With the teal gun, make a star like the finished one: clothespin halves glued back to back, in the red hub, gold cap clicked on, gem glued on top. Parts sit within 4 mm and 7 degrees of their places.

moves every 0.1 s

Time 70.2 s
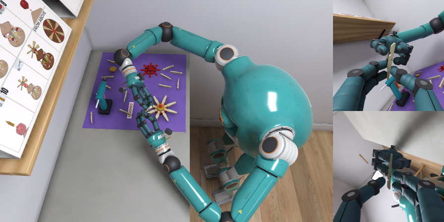C556 R483712401546536419539574555015t500484646i512517647m488515646e500705508 L479720398450463579554558561001t500510645i512492647m488492647e558751298

Ri500502500m500504500
hold
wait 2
R499499502
R496496509
R491493518 L501501499
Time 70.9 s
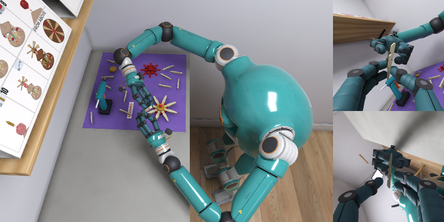C556 R482712403546536419539574555020t500481646i512518647m488518646e500704508 L479720398450463579554558561001t500510645i512492647m488492647e558751298

R486489526 L507505493
R484487529 L513510489499500499500
R487489524e504493505 L515509496495502490500
R492493515 L515507510491504480500
R496497508 L516507525488504471500
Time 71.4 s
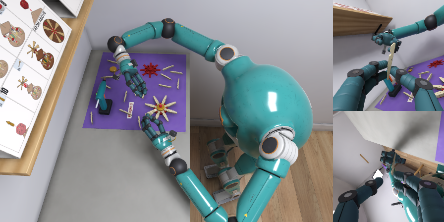C556 R475706415546536419539574555020t500481645i512518647m488518646e502702511 L485724397448476582564553556001t500510645i512492647m488492647e562747292

L519509535486503465500e480486507
L521509539485501463500e467486518
L521510540484498463500e456481528
L521511540483494463500e449474539
R500499500 L520510538482491463500
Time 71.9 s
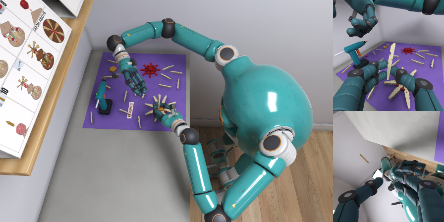C556 R475706416546536419539574555020t500481645i512518647m488518646e502702511 L494730415449528581586519548001t500510645i512492647m488492647e543738304

L518510536482489464500
L517511535481487465500
L517511534480484467500
L516512534479482470500
L520517540479481473500
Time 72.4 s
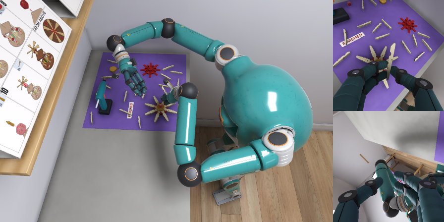C556 R475706416547536419539574555020t500481645i512518647m488518646e502702511 L504738435470583547569484571001t500510645i512492647m488492647e522717338

L523522546480481476500e493472582
L522526545479481479500e503475579
L519528540478480480500e512483577
L514527530482483485500
L509525519488489491500
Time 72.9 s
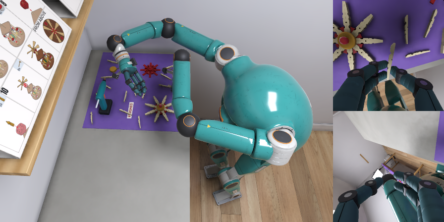C556 R475706416547536419539574555020t500481645i512518647m488518646e502702511 L515752455496600505534496594001t500510645i512492647m488492647e523707379

L504521510494494496500
L502519505
L500513502
L500505501
hold
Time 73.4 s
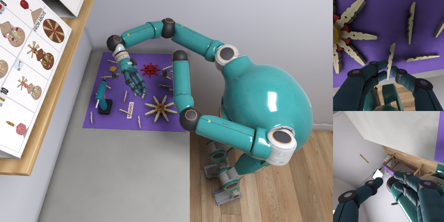C556 R475706416546536419539574555020t500481645i512518647m488518646e502702511 L517760458500600500529500596001t500510645i512492647m488492647e526711385

hold
L500505500499502500500
L500510500498503500500
L500511501498503500500
L499509500
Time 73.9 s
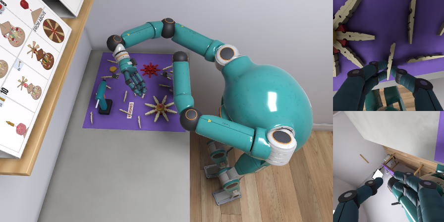C556 R475706416546536419539574555020t500481645i512518647m488518646e502702511 L517763458500600498532502595001t500510645i512492647m488492647e526712386

L499508500
L500507500
L500505500
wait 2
L500503500t500497499i500503499m500503499
L500501500t500500501i500501500m500501500
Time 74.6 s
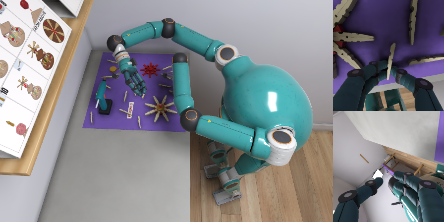C556 R475706416546536419539574555020t500481645i512518647m488518646e502702511 L517764458500600498533502594001t500510645i512492646m488492646e526713386

L500500500t500502500i500498500m500498500
Lt500503500i500497500m500497500
Lt500504500i500496500m500496500
Lt500507500i500493500m500493500
Lt500508500
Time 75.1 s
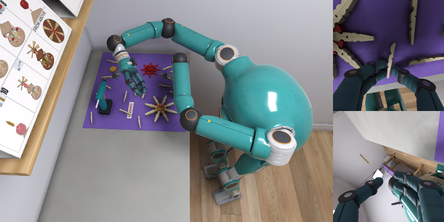C556 R475706416546536419539574555020t500481645i512518647m488518646e502702511 L517764458500600498533502594009t500514645i512488646m488488647e526713386

Lt500508500
hold
R499501504503501500500 Lt500502501
R496503512511502500500 Lt500501500
R494504522521505501500 Lt500496499i500503499m500502499
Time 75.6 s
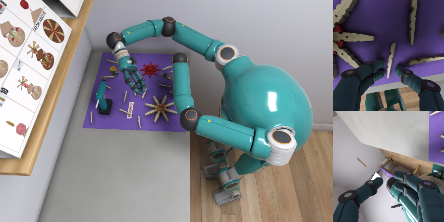C556 R474707419545545423540568562020t500481645i512518647m488518646e503700512 L517764458500600498533502594020t500521645i512483647m488484647e526713386

R492506530530508502500 Lt500493498i500505498m500505498
R490508536534511503500 Li500505498m500505498
R489509538536514505500 Lt500495499
R489509539536515506500 Lt500502502i500496502m500496502
R489510538535516508500 Li500495502m500495502
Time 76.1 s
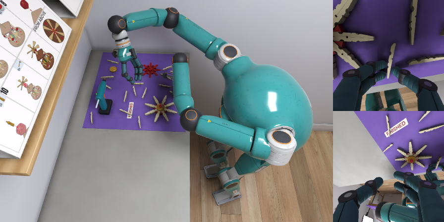C556 R467713440524588458553525581020t500481645i512518647m488518646e506688512 L517764458500600498533502594012t500516644i512486646m488486646e526713386

R490510536533517510500e506482499
R491510533530517511500e505484499 Lt500502501
R492508528525514510500 Lt500502501
R494506520517510507500
R497504511510505504500
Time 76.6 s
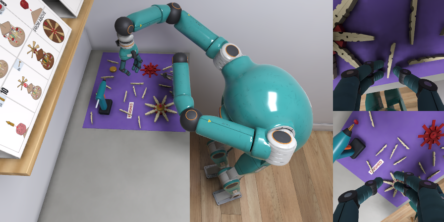C556 R462718455501600497570501571020t500481645i512518647m488518646e508681511 L517764458500600498533502594016t500517645i512483647m488483647e526713386

R499502505504502502500
Lt500502500
hold
hold
L500489500
L499477500500502500500t500506500i500496500m500495500
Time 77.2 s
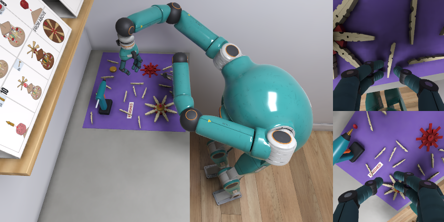C556 R462718456500600499571500571020t500481645i512518647m488518646e508681511 L517763458500600498533502594018t500518645i512483647m488483647e526712386

L494474498500513503500t500513500i500487500m500487500
L490478496500527506500t500520500i500479500m500479500
L486482495499538509500t500523500i500475500m500475500e497482493
L482486495497544511500e497482492
L479488494495547511500e497485491
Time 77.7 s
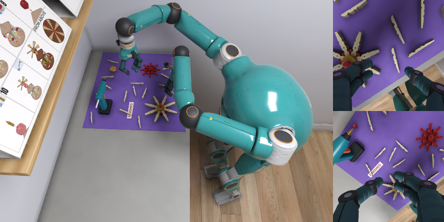C556 R462718456500600499571500571020t500481645i512518647m488518646e508681511 L511752456489599499569508572061t500540646i512462647m488461647e525703383

L477490492492547511500e497488490
L473490491490549513500e497487489
L469491490488549513500e497488487
L469493490485550513500e498487488
L473496491482549514500e498490489
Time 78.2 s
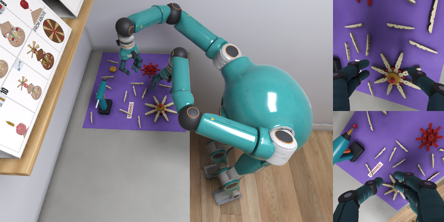C556 R462718456500600499571500571020t500481645i512518647m488518646e508681511 L495747451466594500592533479074t500546645i512455647m488455647e524696377

Re500498500 L478496493480548514500e499488490
L483499494478547514500e500488490
L485497495477545514500
L486502495476541513500
L485500495475539513500
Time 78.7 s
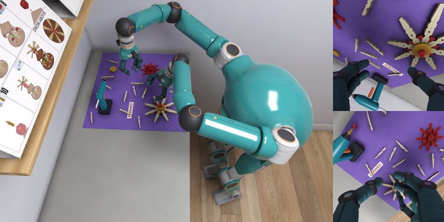C556 R462718456500600499571500571020t500481645i512518647m488518646e508680512 L485745448445583502533524409074t500546645i512455647m488455647e524690373

L485498495473538514500
L486499495471536514500
L485500496470535514500e505483500
L484500495469534514500
L484499494467533514500
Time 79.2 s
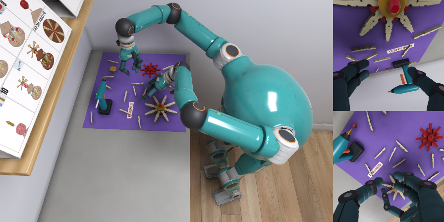C556 R462719456500600499571500571020t500481645i512518647m488518646e508682511 L476745445428569504467471410074t500546645i512455647m488455647e525683372

L484498495465531514500
L484501495464529514500
L483501495464527515500
L483501495462526515500e509486511
L483501495461524515500e510488516
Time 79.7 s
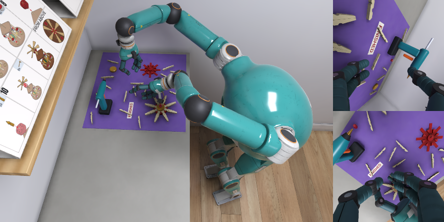C556 R462718456500600499571500571020t500481645i512518647m488518646e508681511 L467745442416554505448421467074t500546645i512455647m488455647e529677375

L482501495460522515500e510490516
L482502494459520515500e510494520
L481500494458519515500e506499515
L481501494458517515500e498510506
L481502493457515515500e495514503
